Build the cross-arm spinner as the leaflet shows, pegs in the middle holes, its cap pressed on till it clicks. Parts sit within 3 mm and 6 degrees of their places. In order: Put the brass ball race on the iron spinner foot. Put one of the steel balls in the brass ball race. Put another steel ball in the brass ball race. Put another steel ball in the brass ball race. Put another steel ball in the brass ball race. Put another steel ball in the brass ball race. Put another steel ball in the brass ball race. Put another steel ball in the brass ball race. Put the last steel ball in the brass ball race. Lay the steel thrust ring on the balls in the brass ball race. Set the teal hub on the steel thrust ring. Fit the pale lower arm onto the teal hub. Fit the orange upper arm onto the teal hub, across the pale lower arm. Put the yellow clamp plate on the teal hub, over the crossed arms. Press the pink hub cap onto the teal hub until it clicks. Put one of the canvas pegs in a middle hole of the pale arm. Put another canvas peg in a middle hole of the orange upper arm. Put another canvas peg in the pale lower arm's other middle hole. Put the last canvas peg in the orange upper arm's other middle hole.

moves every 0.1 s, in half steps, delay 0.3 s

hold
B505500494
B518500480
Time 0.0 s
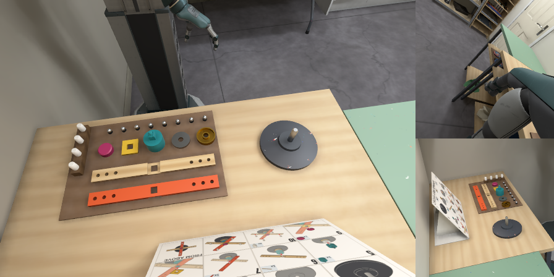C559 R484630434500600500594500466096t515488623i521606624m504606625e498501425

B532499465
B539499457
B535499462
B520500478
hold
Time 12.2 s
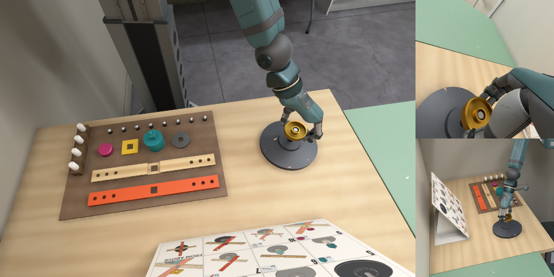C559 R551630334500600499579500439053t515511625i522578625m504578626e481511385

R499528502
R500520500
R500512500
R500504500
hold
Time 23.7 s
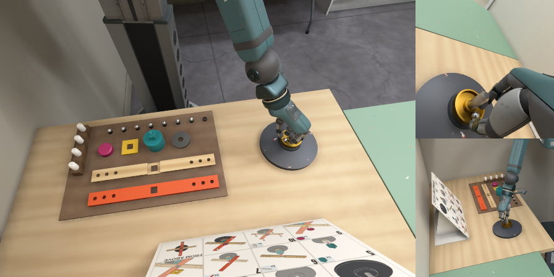C559 R546637332500600500576500435011t515528624i516564625m507543566e480515383

R465466512500502500500m500500502
R440488522500504500500m500500502
R416502531500506500500m500500502
R399508535500508500500m500500502
R390510539502510501500m500501502
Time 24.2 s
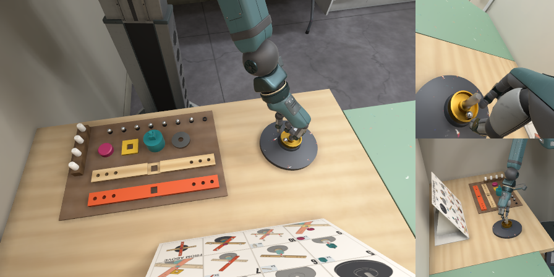C559 R543631333500600500576500435012t515528624i515566626m507543571e479508383

R387510540502510501500
R387510540502510501500
R389510538500510500500
R389510538500512500500
R389510538502514501500
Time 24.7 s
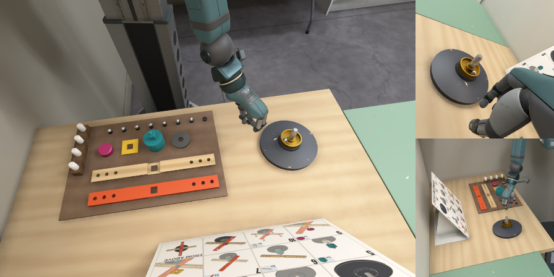C559 R518633342501600500571499429013t515527624i515567626m507543574e473497381

R389510538502514501500
R394510537501514503500
R413508529502512501500
R436506522500510500500
R463504511500506500500
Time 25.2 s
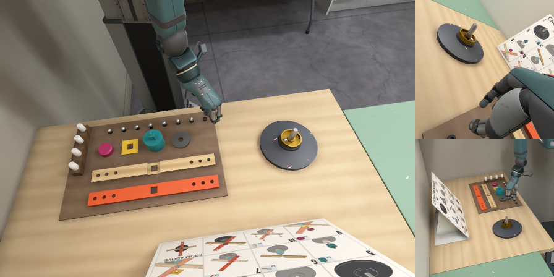C559 R489635352501600500562499422013t515527624i515567626m507544574e465495376

R485502502
hold
hold
hold
hold
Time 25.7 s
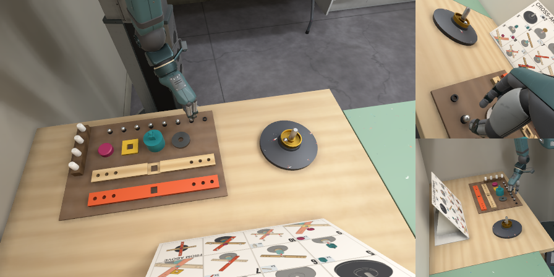C559 R475636357500600500556500417013t515527624i515567626m507544574e461496371

R503522502
R507542504500498500500
R505546503
R503534499
R500518500
hold
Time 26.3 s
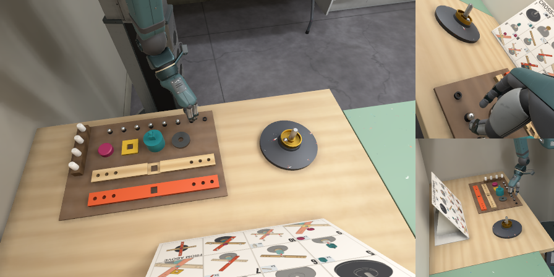C559 R475641358500600500556500417013t515527624i515567626m507544574e462501370

hold
Rt500505500i500494500
hold
Ri500494500
Rt500504500i501493500
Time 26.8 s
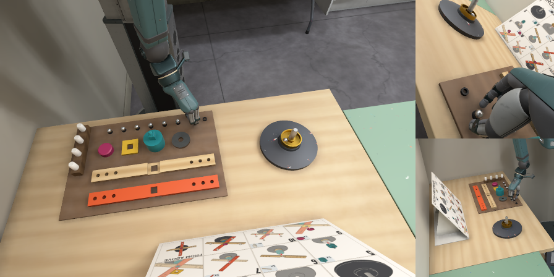C559 R476645358500600500557500418013t515527624i515567626m507544574e463505369

Rt500504500i501494500
Rt500504500i501493500
Rt500502499i500496498
Rt500505498i501492497m500500498
Rt501509496i502489495m500500497
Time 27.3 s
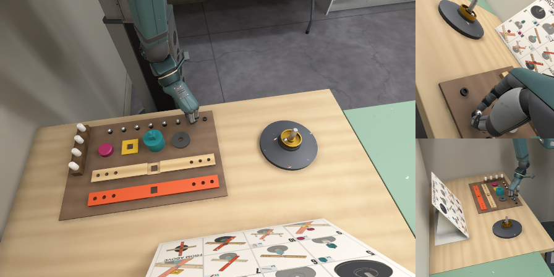C559 R476645358500600500557500418003t515533625i516559626m507544574e463505369

Rt501511497i502489496m500500497
R500498500m500500497
R504488498m500500497
R510478495500498500500m500500497
R529476487500494500500m500500497
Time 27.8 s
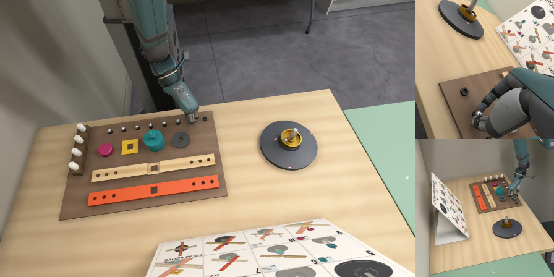C559 R476645358500600500557500418002t515533624i516557625m507544571e463505369

R554482476500492500500
R577484465500490500500m500500497
R594480456500488500500
R603478452500488500500m500500497
R605478453500488500500
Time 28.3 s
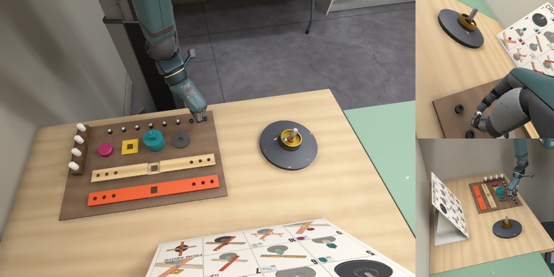C559 R483641354500600500560500420002t515533624i516557625m507544567e464501372

R607476454500490500500m500501498
R607476454500490500500
R606478452498492499500
R606478452498492499500
R604478455498492499500
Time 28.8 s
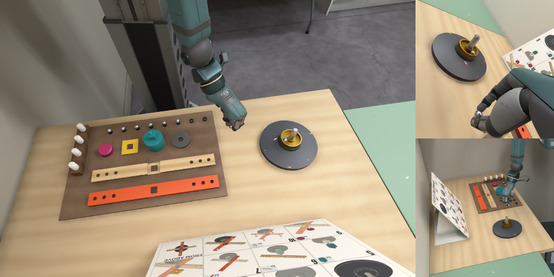C559 R510635342500600500568501427003t515533624i516557625m507545564e470498378

R598480457498494499500
R580488464500496500500
R560496473500496500500
R534500486
R512500496499500497500
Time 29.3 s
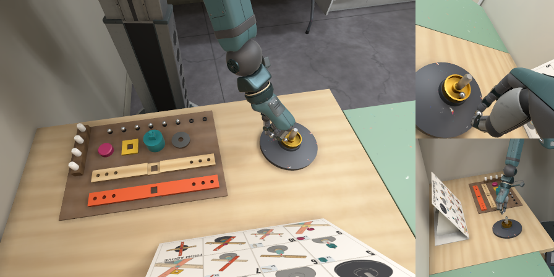C559 R537630330500600500573500432003t515533624i516557625m507545563e476504381

hold
hold
R513508505498498499500t502511497m500500499
R524514510500496500500
R528520512500496500500
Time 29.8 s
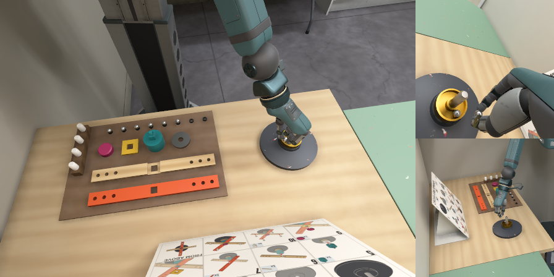C559 R543630327500600500574500432003t515533624i516557625m507545563e478509381

R523520509500496500500
R511520504
R504514500
R502510501
hold
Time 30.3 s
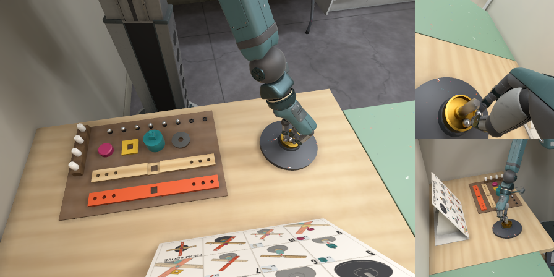C559 R548634329500600500576500435003t516533624i516557625m507545563e480515382

hold
hold
hold
Rt501506499i501495499
Rt499500500i500499500
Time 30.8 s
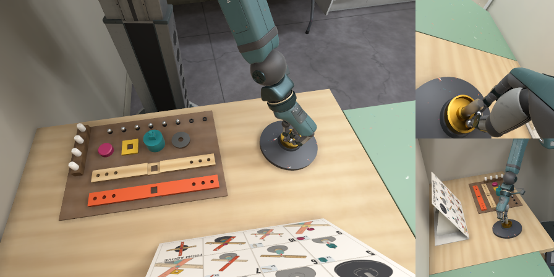C559 R549636329500600500576500435003t516533624i516557625m507545563e480517382

Rt500498500i500502500
Rt500496500i499504500
Rt500496500
hold
R498500499
Ri500501499
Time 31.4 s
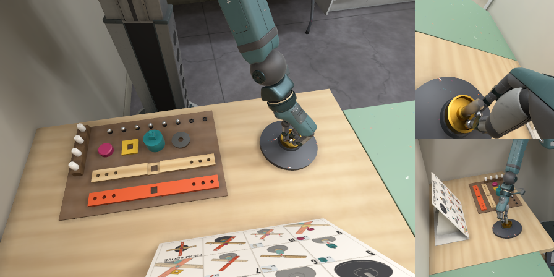C559 R549636329500600500576500435007t515530625i516559626m507545563e480517382

hold
hold
R496492502
R488480504
R472476509500502500500t500499500i500504501m500499505
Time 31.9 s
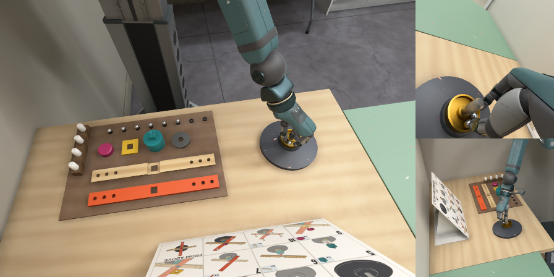C559 R549636329500600500576500435011t515528625i516562625m507545563e480517382

R449488516500504500500m500499504
R423500524500506500500i500504500m499499508
R403504530500508500500m499500505
R392504536500508500500
R388506535502510501500m500500502
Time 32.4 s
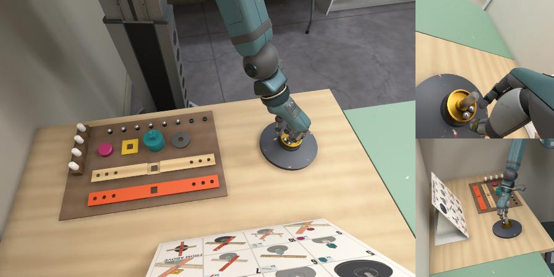C559 R543633331500600500575500434013t515527625i516565626m507544566e479510382

R388506535502510501500m500500502
R386506534502512501500m500500502
R386506534502512501500m500500502
R386506534500514500500m500500502
R387506533500514500500
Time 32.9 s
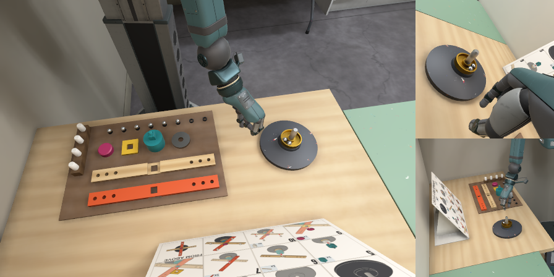C559 R516634340501600500569499428014t515527625i516567625m506544571e472498379

R387506533502516501500
R387506533502518501500
R389506534502518501500
R401506529499518502500
R421506523499514502500
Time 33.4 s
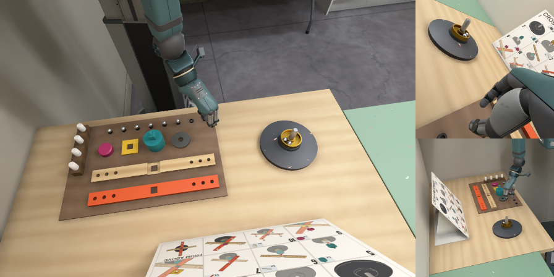C559 R486635349501600500559499419014t515527625i516567625m506543574e463495374

R448504513502510501500
R475502506
R493500500500502500500
hold
hold
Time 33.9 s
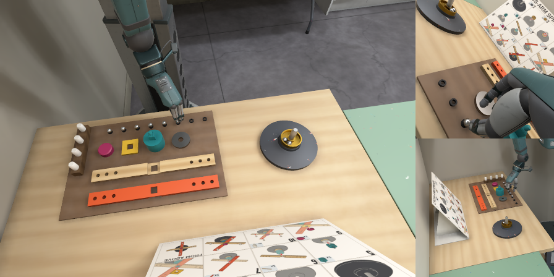C559 R464636356500600500547500412014t515527625i516567625m506543574e454497367

R502524501500498500500
R503546502
R503546502
R502532501
R500518500
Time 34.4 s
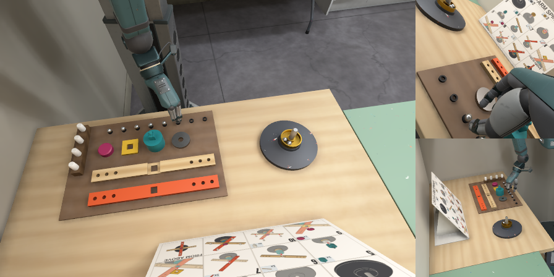C559 R464640356500600500547500412014t515527625i516567625m506543574e454499366

hold
hold
Rt500506500i499496500
hold
Ri500496500
Rt500505500i501495500
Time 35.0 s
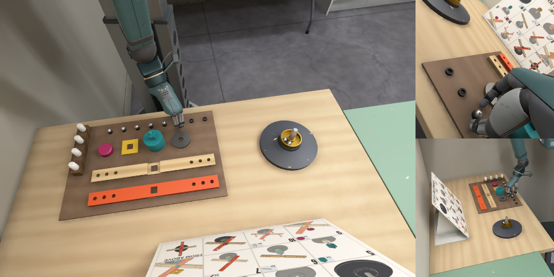C559 R464646356500600500547500412014t515527625i516567625m506543574e455507364

Rt500505500i501495500
Rt500500499i500495500
Rt500499499i500495500
R500500500t500505499i500497499
Rt501511498i501494498m500500498
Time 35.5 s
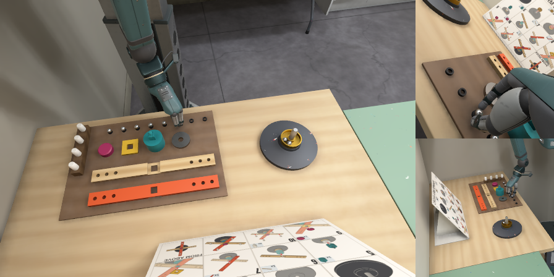C559 R464646356500600500547500412004t515534625i516561625m506543574e455507364

Rt501515496i501492496m500500497
R500498500t501512496
R503488499500498500500t501512497i502489497m500500497
R509478496t501510497i502489497m500500497
R531478488500494500500m500500497
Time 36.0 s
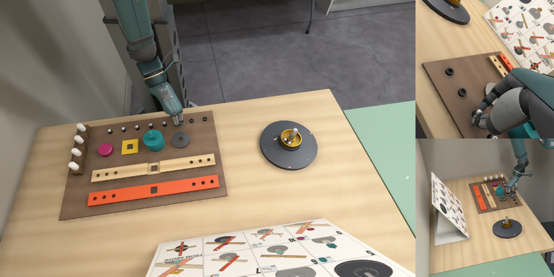C559 R464646356500600500547500412001t515535624i516560625m506544572e455507364

R552484480500490500500
R576484471500486500500m500500497
R593484465500484500500
R604480462500482500500
R609480463500484500500m500500497
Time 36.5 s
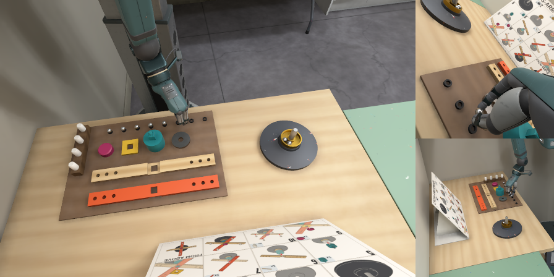C559 R470642354500600500551499414001t515536624i516560626m506544568e458502367

R609480463500486500500
R607480462500488500500
R607480462500488500500m500501498
R607480462500488500500
R609482463498490499500
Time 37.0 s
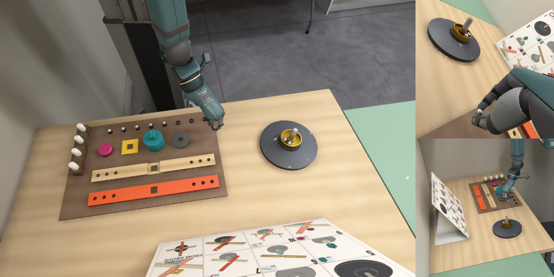C559 R496637344500600500563500422001t515536624i516560626m506544564e466497375

R607480462499490497500
R604482462500492500500
R601482465500492500500
R582490472498494499500
R561498480499496497500
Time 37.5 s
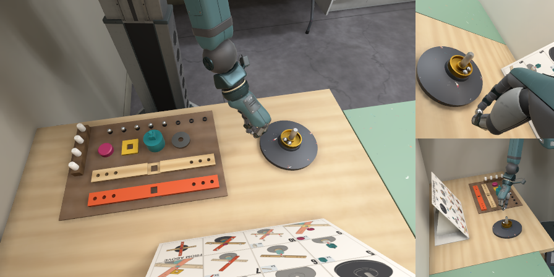C559 R524632334500600500570500429001t515536624i516560626m506545563e473501380

R532500489
R510500495
hold
hold
R510508511500498500500
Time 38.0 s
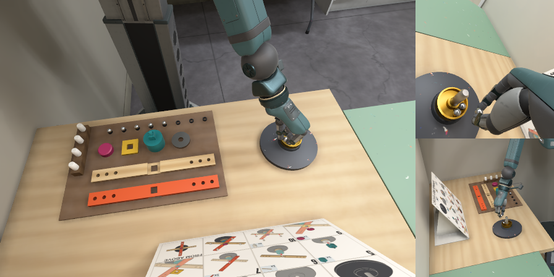C559 R543630327500600500574500432001t515536624i516560626m506545563e478509381

R520514517500494500500
R522520518
R516520512498496499500
R508520507
R503514502
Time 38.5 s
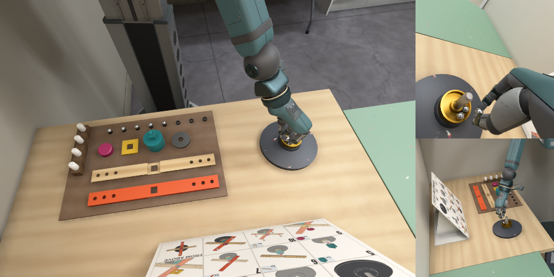C559 R545632329500600500575500434001t515536624i516560626m506545563e479511382

R500508500
R499504502
hold
hold
Rt501508498i501491497
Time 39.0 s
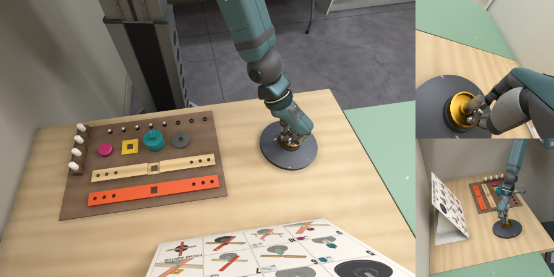C559 R547636330500600500576500435001t515536624i516560626m506545563e480515383

Rt500503499i500497499
Rt500499500i500501500
Rt500497500i500503500
Rt500495500i500505500
hold
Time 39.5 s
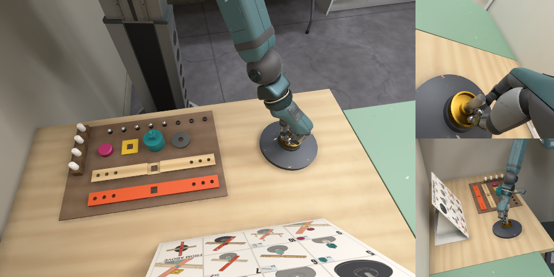C559 R547636330500600500576499435003t515535625i516560626m506545563e480515383

Ri499502500m500500502
Rm500497504
R497498501m500499507
R492486502i500499500m500500504
R484476504500502500500t500497500i500501500m500500503
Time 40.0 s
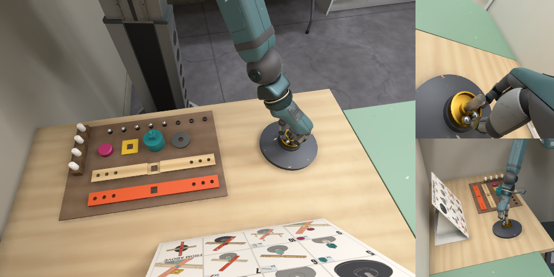C559 R547636330500600500576499435010t514530625i515565626m506545563e480515383

R463480508500504500500m500501504
R440494515502506501500t501497500
R415502521502508501500m500501503
R398504525500508500500m500500502
R390504527500510500500
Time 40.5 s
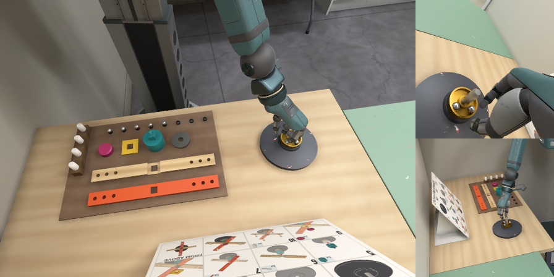C559 R541633332501600500575499434012t514528625i515566626m507544570e479510382

R389504529500512500500m500500502
R389504529502512501500
R389506526501512503500
R389504526502514501500
R389506526502516501500
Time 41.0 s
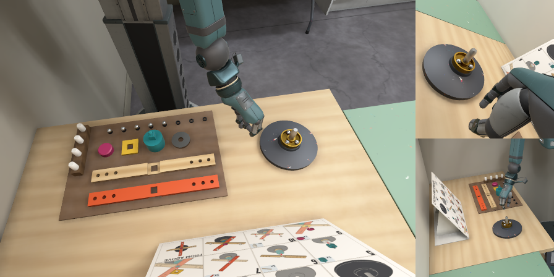C559 R515634339501600500568499427013t515527625i515566626m507544574e472499379

R389504526500516500500
R387506525499518502500
R386506527502518501500
R389506526502520501500
R390504527500522500500
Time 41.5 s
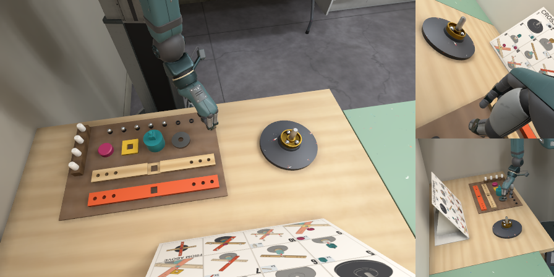C559 R486635346501600500558499419013t515527625i515566626m507544574e463494374

R394506525500522500500
R411506519500520500500
R433504514502516501500
R463502508
hold
